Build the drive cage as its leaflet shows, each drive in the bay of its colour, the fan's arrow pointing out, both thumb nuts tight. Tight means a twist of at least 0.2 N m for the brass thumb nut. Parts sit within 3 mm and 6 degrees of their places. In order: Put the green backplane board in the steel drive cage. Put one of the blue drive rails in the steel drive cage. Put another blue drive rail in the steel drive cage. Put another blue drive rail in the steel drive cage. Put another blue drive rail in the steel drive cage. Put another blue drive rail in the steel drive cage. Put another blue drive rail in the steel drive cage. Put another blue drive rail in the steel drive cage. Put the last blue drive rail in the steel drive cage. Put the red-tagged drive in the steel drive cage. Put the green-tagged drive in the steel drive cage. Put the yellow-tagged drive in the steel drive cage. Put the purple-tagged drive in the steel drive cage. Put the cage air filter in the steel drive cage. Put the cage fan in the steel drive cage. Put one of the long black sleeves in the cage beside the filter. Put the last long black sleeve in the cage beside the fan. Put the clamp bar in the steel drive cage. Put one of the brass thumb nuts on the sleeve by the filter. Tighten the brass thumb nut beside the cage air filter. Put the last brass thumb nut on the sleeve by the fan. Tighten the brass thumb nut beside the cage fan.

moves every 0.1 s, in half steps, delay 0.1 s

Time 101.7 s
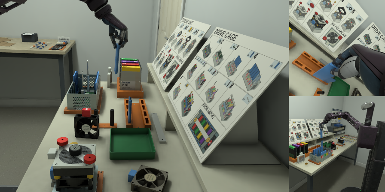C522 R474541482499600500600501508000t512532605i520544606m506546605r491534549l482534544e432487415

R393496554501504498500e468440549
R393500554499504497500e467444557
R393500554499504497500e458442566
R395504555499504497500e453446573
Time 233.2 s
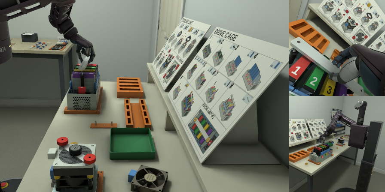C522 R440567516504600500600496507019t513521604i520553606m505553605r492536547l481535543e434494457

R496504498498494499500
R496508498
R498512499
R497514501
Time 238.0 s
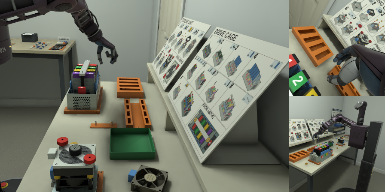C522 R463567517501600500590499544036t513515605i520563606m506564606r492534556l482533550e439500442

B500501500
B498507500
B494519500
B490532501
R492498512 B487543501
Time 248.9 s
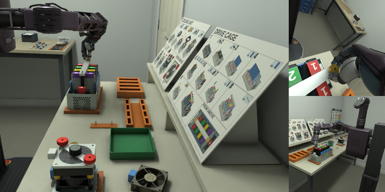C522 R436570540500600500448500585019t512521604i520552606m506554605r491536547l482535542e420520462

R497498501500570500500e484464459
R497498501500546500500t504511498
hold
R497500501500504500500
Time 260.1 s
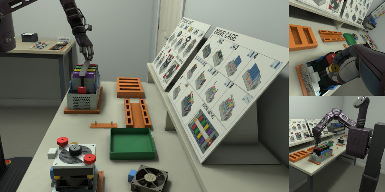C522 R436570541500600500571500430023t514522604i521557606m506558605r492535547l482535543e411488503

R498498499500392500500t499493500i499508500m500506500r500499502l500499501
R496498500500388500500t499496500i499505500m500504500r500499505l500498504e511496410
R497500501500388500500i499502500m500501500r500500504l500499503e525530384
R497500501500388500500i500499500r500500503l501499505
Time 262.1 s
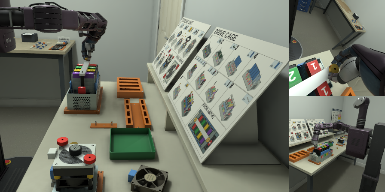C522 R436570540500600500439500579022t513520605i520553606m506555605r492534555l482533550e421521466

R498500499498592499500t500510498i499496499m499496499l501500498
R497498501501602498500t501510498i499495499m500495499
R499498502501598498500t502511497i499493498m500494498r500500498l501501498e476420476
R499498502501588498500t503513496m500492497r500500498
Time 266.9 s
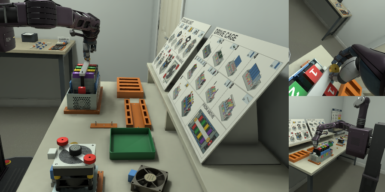C522 R436570540500600500472500596019t512522604i520553605m505554605r492534550l483534545e419516459

R499500502498538499500i499492498r500500498l500500498
R499500502498572499500e482428487
R497498501500584500500
R497498501500576500500t503518494i498491497r500501499l500501499
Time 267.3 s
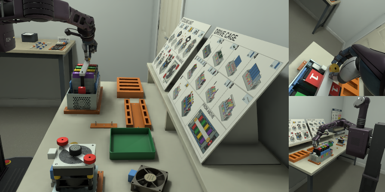C522 R436570540500600499510501600018t512523604i521553606m505555605r492534548l482534543e416505458

R497500501500570500500e484436519
R495500502499572502500e497490505
R496500500500584500500e510528502
R497500501501598498500t505516495m500490496r499501499
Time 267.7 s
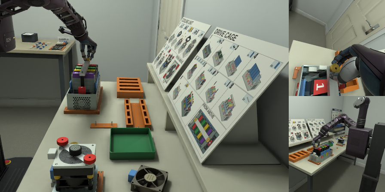C522 R436571540499600499564501577018t511524604i520554606m505556606r492535547l482535542e415500460

R499498502501608498500
R499498502501614498500e516488578
R496500503500614500500e503454612
R496500503498614499500e483422636
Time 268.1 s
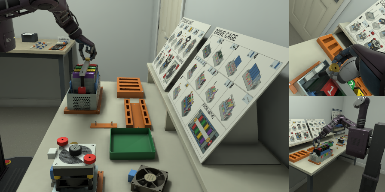C522 R436571540499600501599501511018t513524604i520554606m505555605r491536547l482535542e417498473

R496498500498616499500e467424641
R496498500498616499500e460442634
R497498501498614499500
R496498500498606499500t501511497i498492498m500493498e483504583
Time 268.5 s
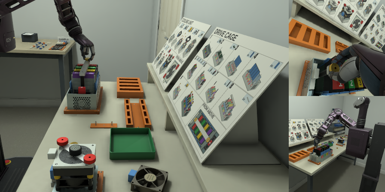C522 R436570540501600500584500445018t514524604i520554606m505555605r491536547l482535542e411487498

R496500500499570502500t500504499i500498499m500498499
R496500500499522502500t500499500i500501500m500502500
R496500500499460502500t500497500i500504500m500504500e507498475
R496498500500414500500t500495500i500506500m500505500e503482451
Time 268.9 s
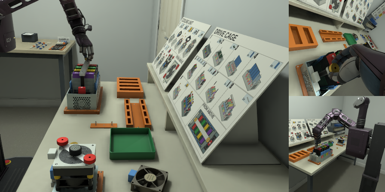C522 R436571540500600500571500430023t514522604i521557606m505557605r491536547l482535542e411488502

R497498501500392500500t499493500i499508500m500507500r500498502l500499502
R496500500500388500500t499495500i499505500m500504500r500499505l501498503e510496412
R497500501500388500500r500499504l500498505e525530386
R497500501500388500500l500499503
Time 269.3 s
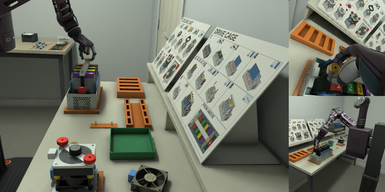C522 R435571541500600499600500509035t513516604i520563606m505563605r491534551l482533546e413487485

R500498500500390500500i500499500r500501503
R497498501500390500500l500500501
R497500501500392500500r500500503e493516426
R498500499501398503500l501500501
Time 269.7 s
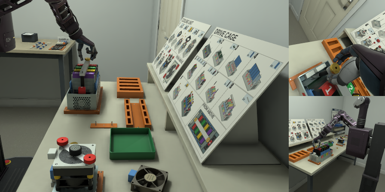C522 R435571540500600498573501568035t513515604i520562606m505563605r491535554l482533548e413491467

R502500501501416503500t500501500l501500501e487482490
R505496504503434499500l501500501e498502490
R504496506503444499500r500500501l500500502e514552465
R501498503503444499500t500502500i500496500m500497500e523590447
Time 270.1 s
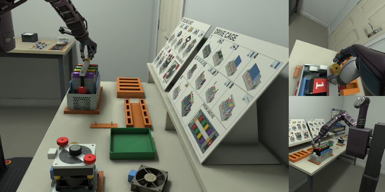C522 R436570541500600499526501597034t513516604i520562606m505563605r491534555l482533549e413493463

R500500500500432500500t500505500i500494500m500495500e528624454
R500500500500414500500i500494500m500495500
R497500501500398500500t500504500i500493500m500495500
R496500503500392500500t500504500i500493500m500495500
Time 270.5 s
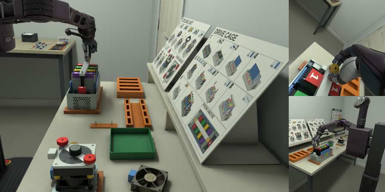C522 R436570540500600499476501597023t513521604i520556606m505558605r491534556l482533550e418515459

R496500503500410500500t500504500i500498499m500495500
R498500504500448500500t499499500i500500499m500494500
R499500502498502499500t500505499i500495499m500498499e498490499
R497500501498560499500t500512497i499491498m500496498r500500498l500500498e487474461
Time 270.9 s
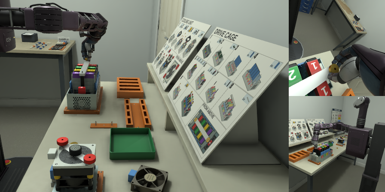C522 R436571541500600500441500581021t513520605i520554605m505553606r491534556l482533550e421520466

R498500499499594497500t501515496i499491498m500496497l501500498
R498498499501602498500t502516495m500495497r500500497e475436453
R499498502501598498500t504517495i498490497m500493497l501501498
R497498501501588498500t504517495m500491497r500500498
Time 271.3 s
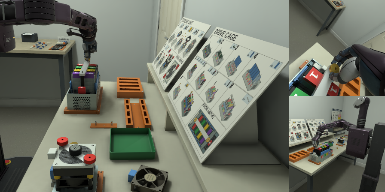C522 R436571540500600499503501600018t512523604i521553606m505555605r491534553l483533548e417509458

R496498500503576499500i497489496r500500498l500500498e483430512
R496500500502572501500r500500498l500500498e494478504
R496500500500582500500r500500498e507524499
R497500501500596500500
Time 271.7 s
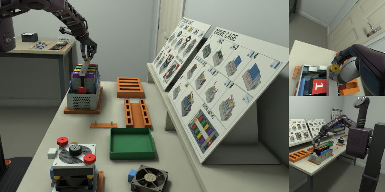C522 R436571540499600499554501584018t511523604i520553606m505555605r492534551l482533545e415502458

R497498501501604498500t505516495i498488496r500500498l500501498
R495498502499610497500e518490570
R495498502499612497500e506450605
R495498502498612499500i498487496r500501498l500501499e487416631
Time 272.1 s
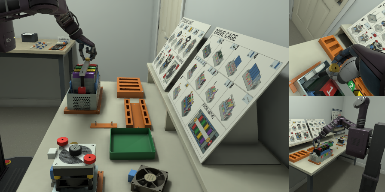C522 R436571540499600500597501525018t513523604i520553606m505555605r492534549l482534543e418501471

R495498502498612499500e468408644
R496498500496614498500e455420649
R496498500498614499500
R496498500498612499500t503513496i497489496m499492497r500501500e482500591
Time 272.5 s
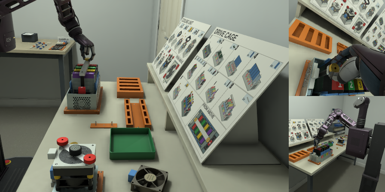C522 R436571540500600501582500442018t514523604i521553606m506555605r492535547l482535543e412487497

R495498502498582499500t501506499i499495499m500497499e486506562
R495498502498538499500t499500500i500501500m500501500r500499500
R495500502500478500500t499498500i500503500m501503500r500499500e506504483
R497500501499426502500t500496500i500504500m500505500
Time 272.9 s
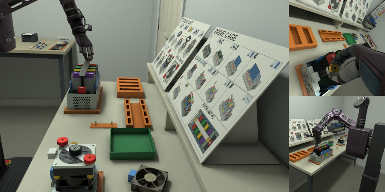C522 R436571540500600500568500427022t513522604i521556606m505557606r492535547l482535543e411488503

R497500501499396502500t500492500i500510499m500507499r500500502l500499503e503478437
R497498501500388500500t500495500i499508499m500506499r500499503e503480422
R495498502500386500500i499504499m500503500l500498505e523520389
R497500501500388500500r500499505l500499503
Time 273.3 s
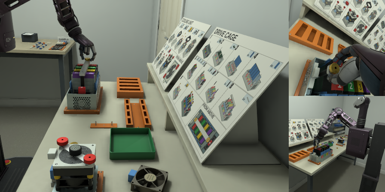C522 R435571541500600499600500503035t513516604i520564605m506563605r492534550l482533547e413487487

R501500498500388500500i500499500l500500502
R501500498500388500500i500499500m500499500l501500501
R497498501502392501500r500500502l501500501e492518417
R497500501501396503500l501499502
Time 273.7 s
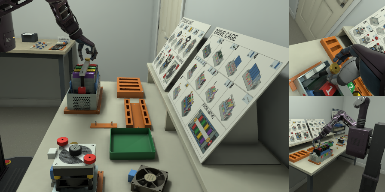C522 R435571540500600499571501571035t513516604i520563605m506563605r492533555l482533549e414491468

R497500501502410501500l500500501e487484485
R503496504503428499500l500500501e494490495
R505496504501442498500e510534474
R503498504501448498500e520578452
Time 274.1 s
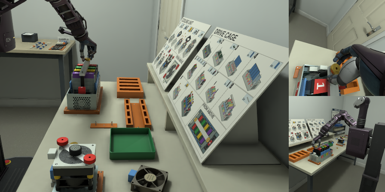C522 R436570541500600499533501594034t513516604i520563605m506563605r492533555l482533550e413492464

R500502500500440500500t499504500i500496500m500495500e526614448
R498500499500422500500
R498500499500404500500t500504500i500496500m500495500
R496500503500392500500t500504500i500496500m500495500
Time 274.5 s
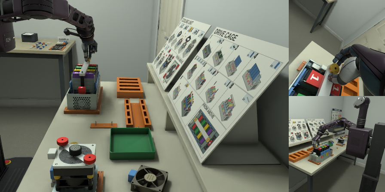C522 R436571540500600499483501599027t512519604i520559605m506558605r492533555l482533550e418513458

R496500503500398500500i500496500m500495500
R496500503500432500500t500504500i500496500m500500499
R497500501500478500500t500499500i500496500
R497500501498538499500i500495500m500502500e492486474
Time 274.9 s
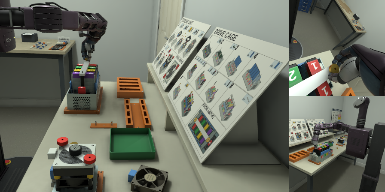C522 R436571540500600500440500580022t513520605i520555605m506556605r492533555l482533550e421521466

R497500501498574499500i500495500
R497496501500560500500t500506499i499499499m500498500
R499498502t501513497i499496498m500495498r500501498l500500498e492484483
Rt501518495i498493497m499492497r500500497
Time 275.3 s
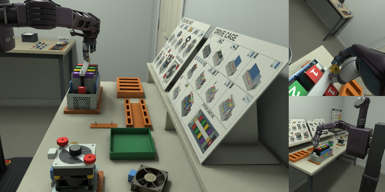C522 R435571540499600499471500596020t513522604i520553605m506556605r492533555l482533550e419517459

R500500504501500498500t501512497i499495498m499494498l501500498
Rt501513497i499494498r500500498l501500498
Rt501515496i499493498m500494498r500500498
R501498503500524500500t501517495m500493497r500500498l500500498
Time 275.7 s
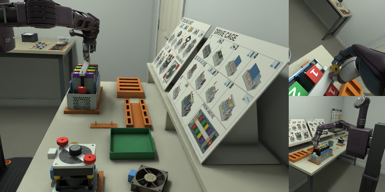C522 R435571540500600500471500596018t513523604i520552605m505556605r492533552l483533547e419516459

R501500503498560499500t500516495r500500498l500500498e485448484
R501500503499582497500r500500498e478410494
R501498503501580498500r500500498l500500498
R500498500502572501500e481418522
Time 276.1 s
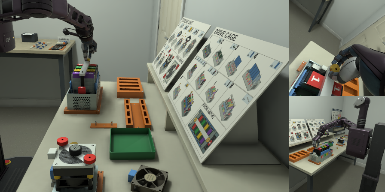C522 R435571540500600499518501598018t514524604i520553605m505556605r492533549l482533545e415502459

R500500500502566501500e490462511
R497502501500576500500t499515495r499501499l500501499e505514498
R500500500500590500500t499510497i498494498m500494498
R502498501501604498500t500510497m500492497
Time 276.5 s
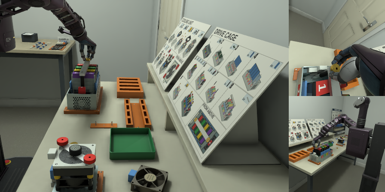C522 R435571540499600499564501576018t512525604i520553605m505557605r492534548l482534543e415500460

R502500501501610498500t501511497i498492498m500491497r500501499l500501499e517500563
R500500500501614498500t501513496i498491497m500490497e510474593
R498500499498614499500t500514496r500501499e494438621
R499500497498614499500r500501500e475422638
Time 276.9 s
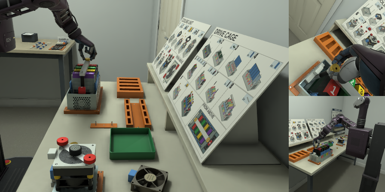C522 R436571541500600500599500511018t513525604i520553605m506557605r492535547l482535542e417496477

R497498496498614499500e462428639
R497498496498614499500e468466615
R495498496500614500500t499514496i499492498m499492497r500501500e479496592
R493500497500588500500t500507498i499496499m500496499e486504564
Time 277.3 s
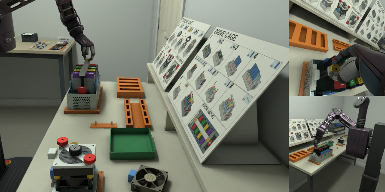C522 R436571541501600500573500431018t513524604i520553605m505556605r492536547l482535542e411488500

R493500497499548502500t500500499i500501500m500501500r500499500e489500537
R493500497499492502500t500498500i500503500m500503500r500499500e503504493
R495500497499436502500t499496500i500504500m500504500e509494458
R496500500499400502500t499494501i499507500m500506500r500500501l500499502
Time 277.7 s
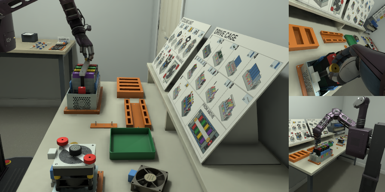C522 R436571540501600500577499436024t514521604i521557605m505559605r492535547l482535542e411487501

R496500500499388502500t499494500i499507500m500503500r500499503l500498504
R495500502501388503500i500504500m500502500l500499503e519514394
R497500501501388503500t500499500i500501500r500499505l501499505e522534378
R498500499502388501500
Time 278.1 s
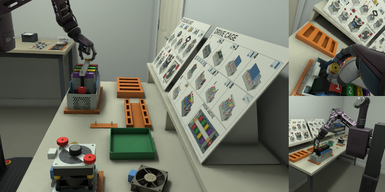C522 R436571540500600499600500508034t513516604i520563605m505563605r492534551l482533546e414489482

R497500501500388500500r500500503
R496500503500390500500r500500502e495518416
R496500503501396503500r500500502l500500501
R497500501501404503500
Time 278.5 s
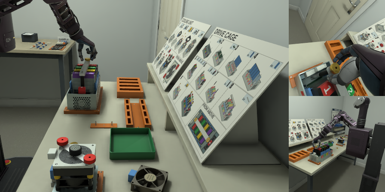C522 R435571540500600498567502574034t513516604i520562605m505563605r492534554l482533549e413492466

R501496503502424501500e489482495
R504494506504440497500e504522478
R503498504503446499500e519572454
R500500500502442501500t500505500i500495500m500495500e525608446
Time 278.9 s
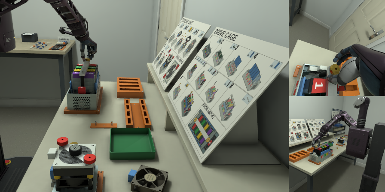C522 R435571541500600499527501596034t513516604i520562605m505563605r492534555l482533550e414495462

R500500500500426500500e527624462
R499500502500408500500t500505500i500495500m500495500
R499500502500394500500t500504500i500495500m500495500
R496500503500392500500t500504500i500495500m500495500
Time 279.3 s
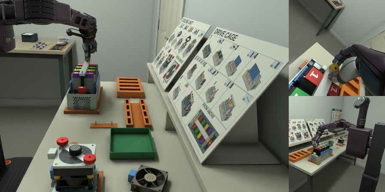C522 R436571540500600499460501591022t513521605i520556606m505556605r492534555l482533550e419517460

R496498503502424501500t499499500i500494500m500495500e516528547
R496498503500466500500t500505499i500498499m500498499
R497500501498526499500t500513496i499497498m500496497r500500498l500500498
R497500501498576499500t501515496i499496498m500496498l501500498
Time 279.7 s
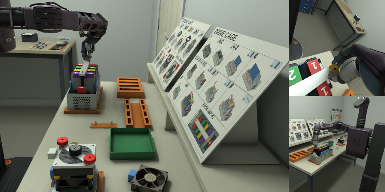C522 R436571540500600499451500587019t512522604i520554605m505555605r492534554l482533549e421520465

R497498501501600498500t501515496i499495499m500495498r500500497e477448445
R497498501501602498500t502515496i499493499m499493498l501500498
R496498503501592498500t503516496i499492498m499492497r500500498
R496498503500580500500t503517494i499491497m500491496r500500498l500500498
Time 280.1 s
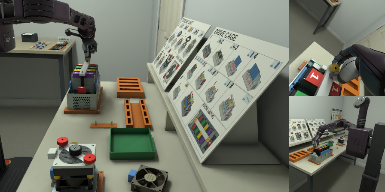C522 R436571540500600499510501600018t512524604i520554605m505555605r492534552l483533547e416507457

R496498503500572500500t503517495m500491497r500500498l500500498e487442514
R495500502499574502500r500500498e499496502
R496500500500588500500r500500498l500500498e510528502
R497498501501600498500
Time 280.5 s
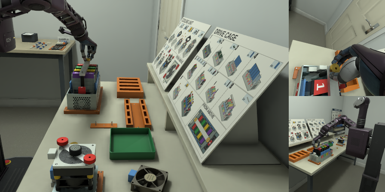C522 R436571540499600499566501575018t512525604i521554605m505556606r492533549l482533544e416503459

R498498504501608498500
R496498503501612498500t504516495m500490496r499501499l500501499e515478586
R496498503498612499500e500436619
R496498503496612498500e481410641
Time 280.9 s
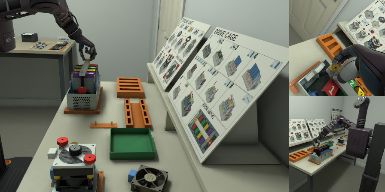C522 R436571540499600501598501518018t513524604i521554605m505556605r491534548l482534543e418499474

R497498501496614498500e462410648
R497498501498614499500i497490497r500501499l500501500e456436636
R497498501499614497500
R497498501498602499500t502511497i499494498m500494498e486506577
